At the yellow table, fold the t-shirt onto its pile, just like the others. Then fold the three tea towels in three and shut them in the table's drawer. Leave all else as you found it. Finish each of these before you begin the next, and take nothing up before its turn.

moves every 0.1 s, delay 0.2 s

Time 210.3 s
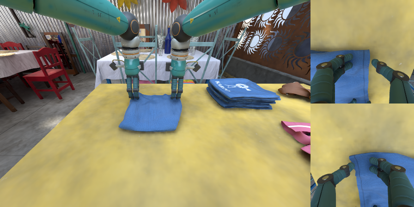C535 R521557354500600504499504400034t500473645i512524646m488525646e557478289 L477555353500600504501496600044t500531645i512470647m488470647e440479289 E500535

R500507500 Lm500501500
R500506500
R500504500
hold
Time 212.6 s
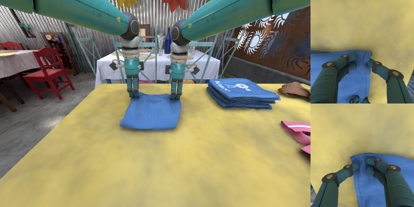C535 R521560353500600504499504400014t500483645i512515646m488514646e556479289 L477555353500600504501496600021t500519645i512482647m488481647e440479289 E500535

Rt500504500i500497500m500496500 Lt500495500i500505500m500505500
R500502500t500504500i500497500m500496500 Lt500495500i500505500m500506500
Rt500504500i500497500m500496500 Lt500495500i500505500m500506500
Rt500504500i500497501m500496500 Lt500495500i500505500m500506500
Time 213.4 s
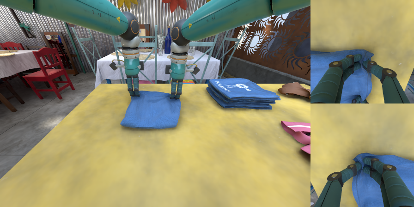C535 R521560354500600504499504400000t500491646i512509647m488507647e556479289 L477555353500600504501496600000t500508646i512492648m488492648e440479289 E500535

Rt500501499i500494499m500494499 Lt500495498i500505498m500506498
Rt500511495i500493497m500492496 Lt500484492i500513494m500514493
Rt500522489i500486493m500485492 Lt500475486i500520490m500521489
Rt500530483i500480489m500479488 Lt500472483i500523488m500524487
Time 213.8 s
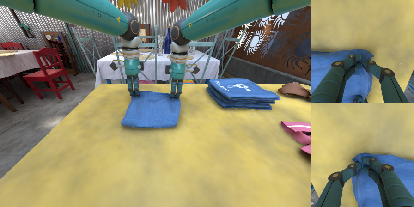C535 R521560354500600504499504400000t500491647i512506647m488505647e556479289 L477555353500600504501496600000t500507647i512495648m488493648e440479289 E500535

hold
hold
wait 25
R500500499 L500498500
R500496498 L500496499
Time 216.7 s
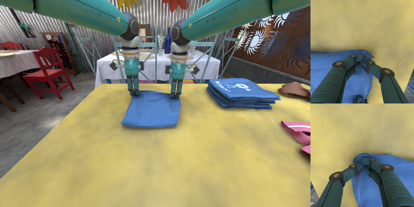C535 R521560354500600504499504400000t500493646i512506646m488505647e556479289 L477555353500600504501496600000t500506646i512496647m488493648e440479289 E500535

R500491497 L500492498
R500486496501500500500 L500490496501500500500
R500484495 L500489496
R500483495501500500500 L499489495501499500500
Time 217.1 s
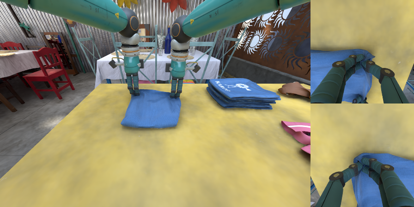C535 R521556352500600504499504400000t500493646i512506646m488505647e559476290 L477551352500600505501495600000t500506646i512496647m488493648e437477289 E500535

R499483495 L499488495
R499483496 L500488496501500500500
R499485496500500501500 L500488496
R500486496501500501500 L500490496
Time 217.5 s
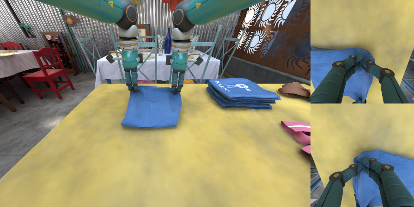C535 R521549350500600506499506400000t500493646i512506646m488505647e564470290 L477546350500600506500494600000t500506646i512496647m488493648e432473290 E500535

R500488497501500500500 L500492497500500500500
R500492498 L500495498
L500497499
L500499500
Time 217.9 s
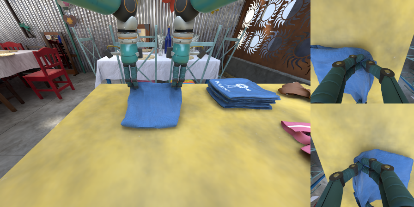C535 R521544349500600507499507400000t500493646i512506646m488505647e567467290 L477543349500600507500493600000t500506646i512496647m488493648e430471290 E500535

R500500500
hold
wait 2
R500498498 L500498498
R500494495 L500495495
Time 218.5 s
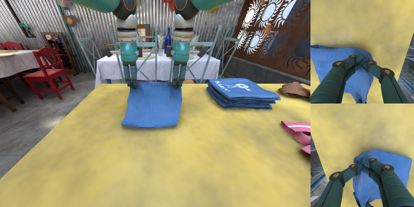C535 R521543349500600507499507400000t500493646i512506646m488505647e567466290 L477542349500600507500493600000t500506646i512496647m488493648e430470289 E500535

R500490493 L500490493
R500487490 L500487490
R500485487 L500485487
R500482484 L500483484500500500500
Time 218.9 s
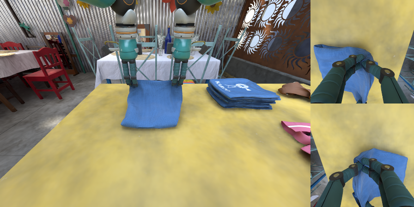C535 R521539345500600507499507400000t500493646i512506646m488505647e570463289 L477538345500600507500493600000t500506646i512496647m488493648e427468289 E500535

R500481482 L499482482
R500482481 L499482481
R500484480e512483495 L500485480
R500485479 L500486479
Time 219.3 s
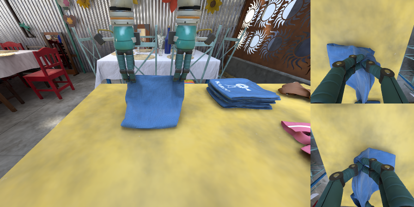C535 R521531338500600507499507400000t500493646i512506646m488505647e576457288 L477530338500600507500493600000t500506646i512496647m488493648e420462288 E500535

R500487478 L500487478
R500489476 L500488477
R500490476 L500489476
R500490476 L500490476
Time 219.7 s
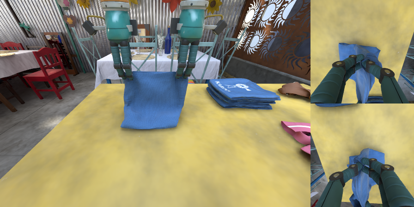C535 R521526329500600507499507400000t500493646i512506646m488505647e582450285 L477525329500600507500493600000t500506646i512496647m488493648e414458286 E500535

R500491476 L500492476
R500492476 L500493476
R500494475 L499493476
R500495475 L499494476
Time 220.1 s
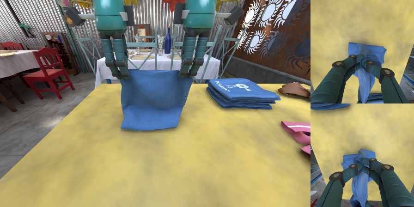C535 R521522318500600507499507400000t500493646i512506646m488505647e586447283 L477521318500600507500493600000t500506646i512496647m488493648e410455284 E500535

R500496478 L500496478
R500497483 L501498482
R500499487 L500498487
R500500491 L500499491
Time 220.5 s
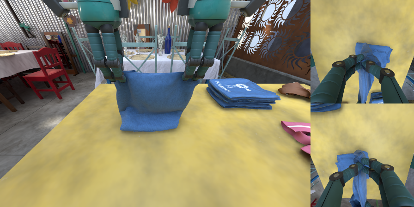C535 R521520309500600507499507400000t500493646i512506646m488505647e589444281 L477520309500600507500493600000t500506646i512497647m488493648e407453282 E500535

hold
R500500499
R500500500 L500500500
hold
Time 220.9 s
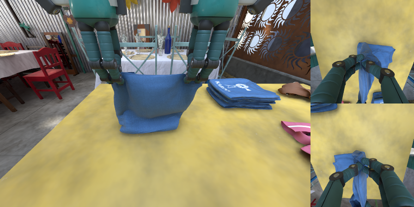C535 R521520307500600507499507400000t500493646i512506646m488505647e590444281 L477519307500600507500493600000t500506646i512497647m488493648e406453282 E500535

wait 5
B499500500
B491500500
B476500500
B461500500
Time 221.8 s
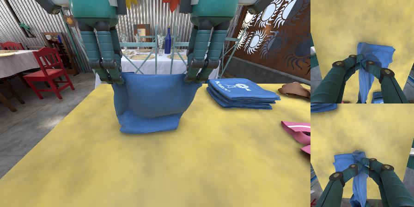C535 R521520307500600507499507400000t500493646i512506646m488505647e590444280 L477519307500600507500493600000t500506646i512497647m488493648e406453281 E500535

B451500500
B450500499
B458500499
B472500500
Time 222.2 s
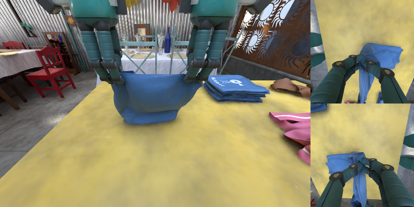C534 R521520307500600507499507400000t500493646i512506646m488505647e590444282 L477519307500600507500493600000t500506646i512497647m488493648e406453283 E500535

B488500500
hold
hold
hold
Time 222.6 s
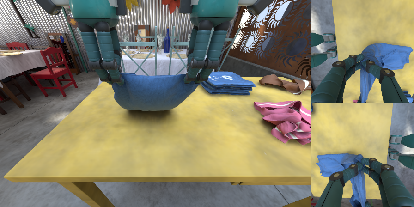C534 R521520307500600507499507400000t500493646i512506646m488505647e590444282 L477519307500600507500493600000t500506646i512497647m488493648e406453283 E500535

hold
hold
hold
hold
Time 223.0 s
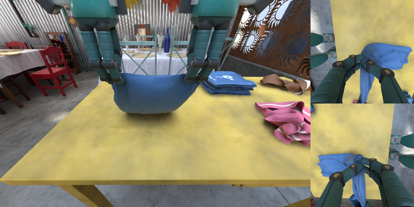C535 R521520307500600507499507400000t500493646i512506646m488505647e590444281 L477519307500600507500493600000t500506646i512497647m488493648e406453282 E500535

hold
hold
R500502498501500500500 L500502498501500500500
R500506497502500500500 L500506497502500500500
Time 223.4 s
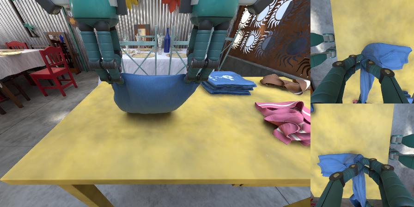C535 R521520307500600507499507400000t500493646i512506646m488505647e590444281 L477519307500600507500493600000t500506646i512497647m488493648e406453282 E500535

R500511496503500500500 L499511496503500500500
R499515494503500500500 L499514494503500500500
R499519492504500500500 L500518491504500500500
R500522490505500500500 L500522490505500500500
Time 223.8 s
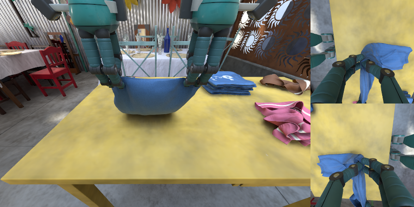C535 R521524305500599510499510401000t500493646i512506646m488505647e590445281 L477523305500599510500490599000t500506646i512497647m488493648e405455282 E500535

R500522489506500500500 L499523489506500500500
R500523488506500500500 L499522489506500500500
R499523488506500500500 L500522488506500500500
R499522488506499500500 L500522488506500500500
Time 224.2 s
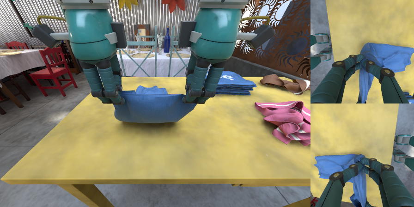C535 R520534300500598519499519402000t500493646i512506646m488505647e590450282 L477533301500598519500481598000t500506646i512497647m488493648e404460282 E500535

R500522487507500500500e494512504 L500523487507500500500
R500522487509500500500 L499522487508500500500
R500522486509500500500 L499521486509500500500
R500521486509500500500 L500521486509500499500e506518502
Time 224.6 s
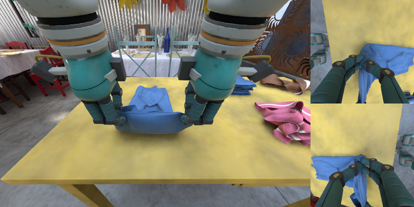C535 R520544295500595530500530405000t500493646i512506646m488505647e587456284 L477543295500596529500471596000t500506646i512497647m488493648e405467282 E500535

R500518488508500500500 L501518488508500499500
R500515490506500500500 L501514490507500500500
R500510493505500500500 L500510492505500500500
R500508494503500500500 L500508494503500500500
